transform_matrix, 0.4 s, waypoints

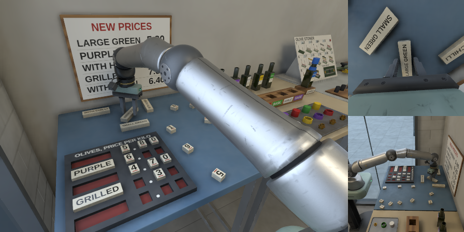R 758 91 23, 0 0 -100, 68 73 0, 41. Base. Camera 53 264 413, 76 -42 -50, -47 -88 2
matrix: -0.732 0.681 -0.001 0.758 0.681 0.732 -0.002 0.091 -0.001 -0.002 -1.000 0.023; gripper: 0.041
base: 0.000 0.000 0.000

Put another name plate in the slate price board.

matrix: -0.732 0.681 0.000 0.758 0.681 0.732 -0.002 0.091 -0.001 -0.002 -1.000 0.027; gripper: 0.022
base: 0.000 -0.001 0.000
